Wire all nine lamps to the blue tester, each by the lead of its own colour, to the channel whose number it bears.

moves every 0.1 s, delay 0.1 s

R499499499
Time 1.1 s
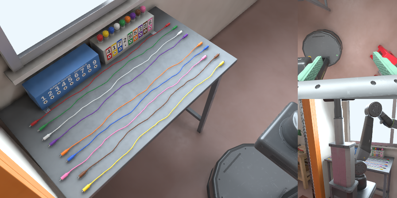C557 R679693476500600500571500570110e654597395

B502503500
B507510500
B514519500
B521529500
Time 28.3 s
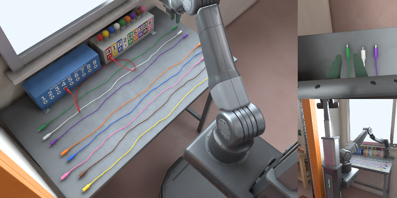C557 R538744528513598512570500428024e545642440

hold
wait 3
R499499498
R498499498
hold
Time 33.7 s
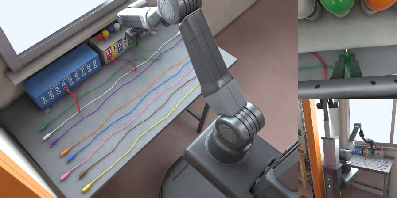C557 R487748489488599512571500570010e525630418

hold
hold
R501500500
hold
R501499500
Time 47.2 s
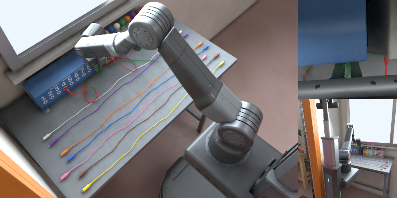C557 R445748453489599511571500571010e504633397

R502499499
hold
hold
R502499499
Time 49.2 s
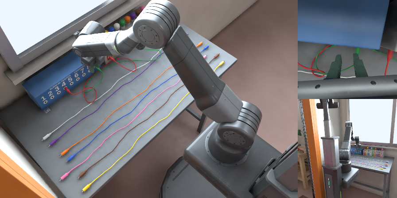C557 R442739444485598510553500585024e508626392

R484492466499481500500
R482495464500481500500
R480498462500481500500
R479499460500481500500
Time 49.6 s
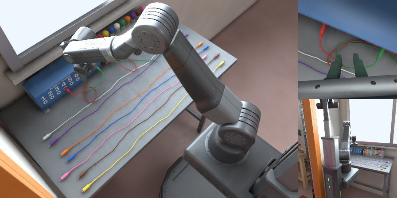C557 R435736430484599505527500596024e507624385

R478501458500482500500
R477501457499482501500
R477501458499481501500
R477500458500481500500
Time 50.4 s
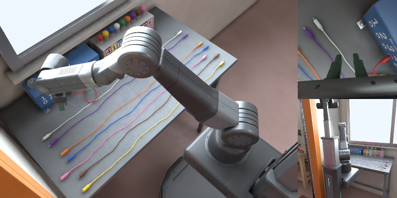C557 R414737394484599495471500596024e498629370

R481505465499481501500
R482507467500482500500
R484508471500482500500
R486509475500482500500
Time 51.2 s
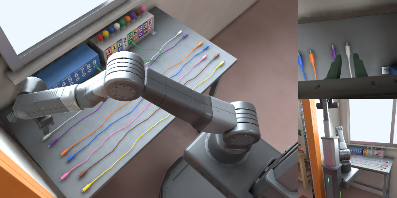C557 R400744372488598488430500572024e487641360

hold
hold
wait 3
R502498501
hold
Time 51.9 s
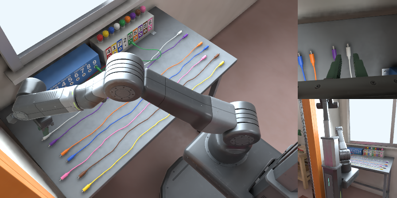C557 R400744371488598488430500571024e487642359

hold
hold
R500510499
R498521499500499500500
R498526499500498500500
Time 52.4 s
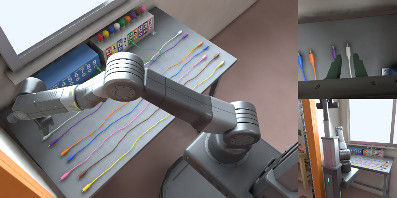C557 R400745371488598488430500571024e487642360

R500522500
R501516500
R501510500
R501504500
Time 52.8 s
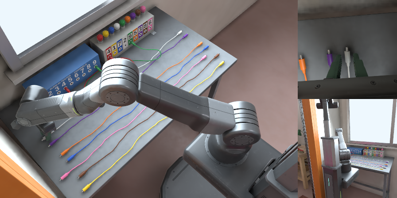C557 R399756371488598487429500570024e483649360

hold
hold
R501499500500500501475
hold
R501499500500500500500
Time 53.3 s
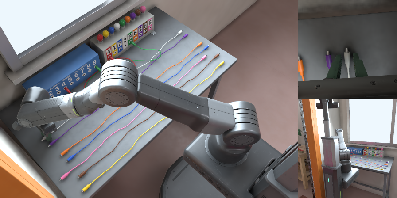C557 R399756371488598487429500570024e483649360

hold
hold
hold
R502498500500501500500
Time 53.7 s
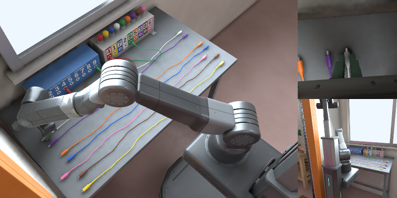C557 R399757371488598487429500570010e483649360

R502493501500505500500
R502486503500509500500
R502480506500514500500
R502477508500518500500
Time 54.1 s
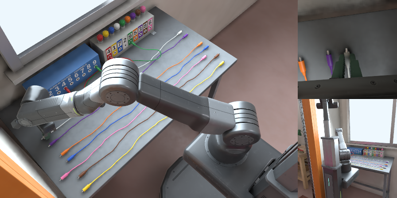C557 R400754372487598488434500575010e484647360

R503475510501519500500
R503473511501519500500
R504472513500519500500
R504473514500519500500
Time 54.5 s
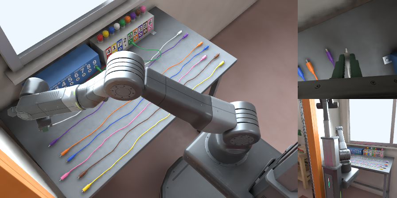C557 R400744376485599493456500590010e488640360

R505476516500519500500
R505480518500519500500
R505485520500519500500
R505489520500519500500
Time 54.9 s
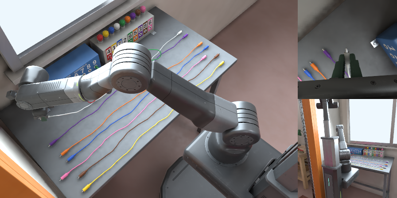C557 R402734383483599497483500599010e492635362

R506494521500519500500
R506498522500519500500
R505502521501519500500
R505506520501519500500
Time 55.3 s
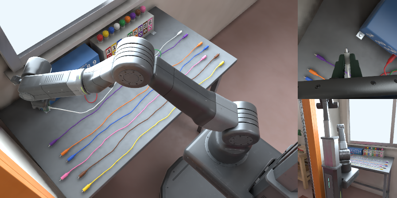C557 R404731392483599502512500599010e494634365

R505511520500519501500
R504514519500519501500
R504517517500519500500
R503519515500519500500
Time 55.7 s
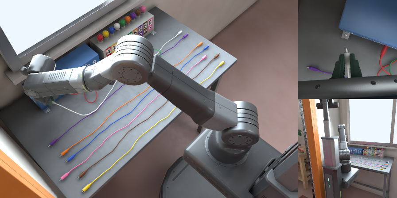C557 R405736400484598507540500592010e492636368

R502519513500519500500
R502518511501518500500
R502515509501515500500
R502512506500510501500
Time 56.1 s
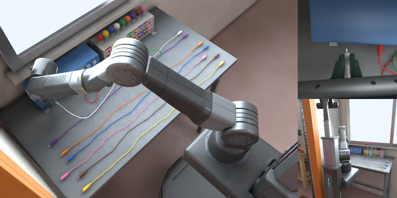C557 R406745406487599512566500575010e488642371

R501506504500505501500
R501501501500502500500
hold
hold
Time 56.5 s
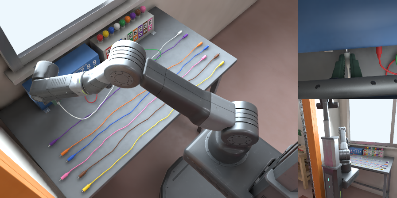C557 R406748408488598513571500571010e487643371

R500499502
R498499504
R497499505
R496499504
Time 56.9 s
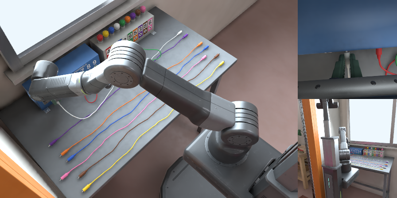C557 R405748409488598513571500571010e487644372

R496499505
R495498506
R494499508
R492499509
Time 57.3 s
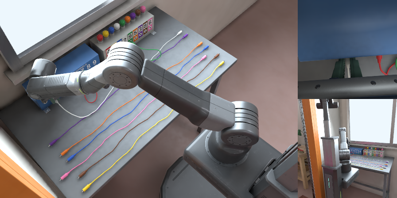C557 R404748410489599512571500571010e486646373

R493499508
hold
hold
R499499502
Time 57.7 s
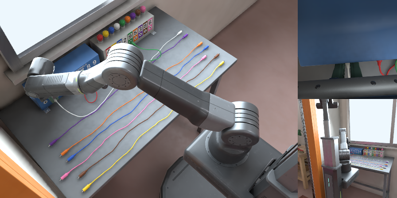C557 R403748411489599512571499571010e485648373

R502499499
R503499499
hold
hold
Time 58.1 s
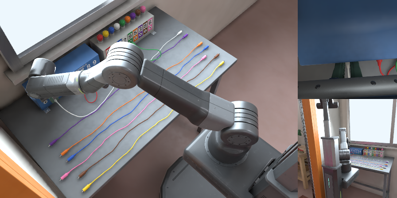C557 R403748411488598512571500571010e486646373

R503499500500500500514
hold
hold
hold
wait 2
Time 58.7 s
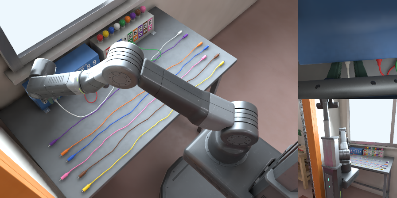C557 R403748411487598513571500571024e486646373

R504494500500502500500
R509485501500505500500
R517478506500508500500
R527477514500511500500
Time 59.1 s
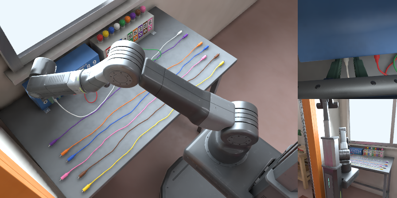C557 R405746411488598513573500568024e487644373

R535480522500513500500
R541485527500513500500
R544491531500513500500
R545495532500513500500
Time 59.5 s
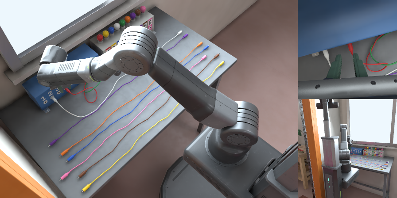C557 R421737421491598515585500552024e498631378

R545497533500513500500
R545499533500513500500
R545500534500512499500
R545501534500512499500
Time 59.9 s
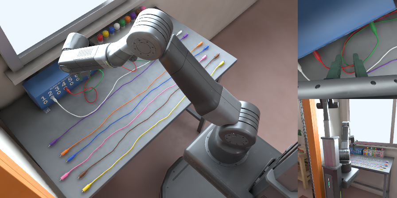C557 R437736433493598516593501537024e505626383

R545501534500513500500
R544500534500513500500
R544500534500513500500
R544500535500513500500
